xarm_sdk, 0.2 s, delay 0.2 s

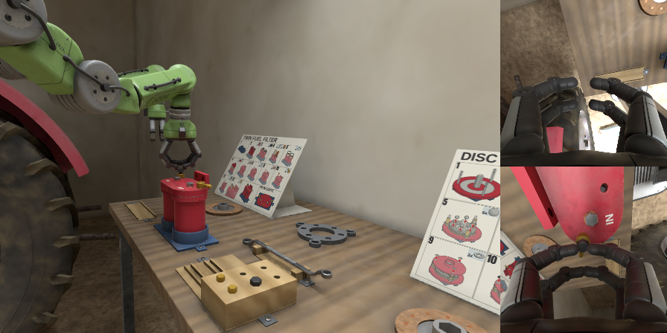R 501 127 975, 3 14 -99, -97 24 0, 11, tips 18 -14 131, 18 13 131, -18 6 129, -18 -6 129. L 529 458 1032, 0 0 -100, -24 -97 0, 15, tips 19 15 131, 18 -16 131, -18 -15 131, -18 16 131. Base. Camera 195 -734 1109, 54 83 -14, 84 -54 2
right.set_servo_cartesian([501.2, 127.1, 975.3, 180.0, 8.0, -104.0])
right.set_gripper_position(73)
right.move_thumb(18.3, -13.7, 131.3)
right.move_index(18.4, 13.0, 131.4)
right.move_middle(-18.4, 5.6, 129.4)
right.move_ring(-18.4, -5.6, 129.0)
left.set_servo_cartesian([528.7, 458.4, 1031.8, 179.7, 0.2, -13.7])
left.set_gripper_position(101)
left.move_thumb(18.7, 15.5, 130.7)
left.move_index(18.4, -15.5, 131.0)
left.move_middle(-18.4, -15.4, 130.6)
left.move_ring(-18.4, 15.7, 130.8)
base.move(0.0, 0.0, 0.0)

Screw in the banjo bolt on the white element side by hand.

right.set_servo_cartesian([513.5, 115.5, 973.3, 180.0, 7.9, -159.2])
right.set_gripper_position(0)
right.move_thumb(18.4, -5.8, 126.8)
right.move_index(18.4, 1.2, 124.9)
right.move_middle(-18.4, -2.1, 124.7)
right.move_ring(-18.4, 2.1, 124.4)
left.set_servo_cartesian([528.8, 458.2, 1031.9, 179.8, 0.2, -13.7])
left.set_gripper_position(102)
left.move_thumb(18.7, 15.9, 130.7)
left.move_index(18.4, -15.6, 130.9)
left.move_middle(-18.4, -14.7, 130.6)
left.move_ring(-18.4, 15.8, 130.8)
base.move(0.1, -0.1, 0.0)
